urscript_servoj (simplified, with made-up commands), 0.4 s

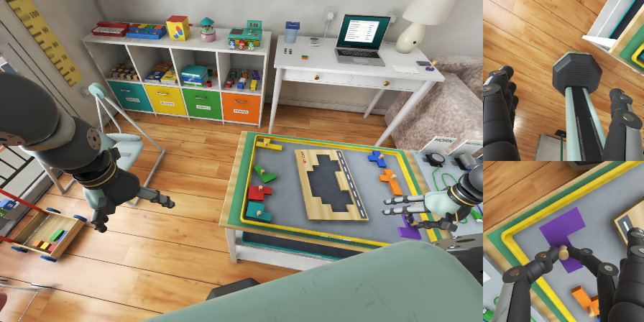R joints 15 116 -67 108 -37 18 51, 209 -611 86, -4 12 -99, 73 68 6, 6, tips 0 -13 144, 23 88 140, 0 11 145, -23 88 140. L joints 124 42 -112 137 -72 18 -86, 372 173 256, 0 0 -100, 0 -100 0, 126, tips 0 76 145, 23 -74 147, 0 -74 147, -23 -74 147. Torso joints 734. Base. Camera 125 -20 692, 60 -15 -79, -25 -97 0
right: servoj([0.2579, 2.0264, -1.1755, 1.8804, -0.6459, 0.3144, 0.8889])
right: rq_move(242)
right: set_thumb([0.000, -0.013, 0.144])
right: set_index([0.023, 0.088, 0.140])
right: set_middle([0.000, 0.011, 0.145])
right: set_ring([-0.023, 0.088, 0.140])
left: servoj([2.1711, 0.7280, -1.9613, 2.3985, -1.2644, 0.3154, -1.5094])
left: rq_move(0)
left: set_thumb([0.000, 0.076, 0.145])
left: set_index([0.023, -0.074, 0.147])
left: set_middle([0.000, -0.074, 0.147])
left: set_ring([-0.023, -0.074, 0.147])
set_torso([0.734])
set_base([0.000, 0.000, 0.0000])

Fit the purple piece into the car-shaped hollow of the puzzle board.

right: servoj([0.0987, 1.9367, -0.8425, 1.9224, -0.8517, 0.2164, 0.4153])
right: rq_move(255)
right: set_thumb([0.000, 0.009, 0.132])
right: set_index([0.023, 0.082, 0.144])
right: set_middle([0.000, -0.021, 0.127])
right: set_ring([-0.023, 0.082, 0.144])
left: servoj([2.1715, 0.7288, -1.9607, 2.4002, -1.2643, 0.3155, -1.5083])
set_base([0.000, 0.000, 0.0002])
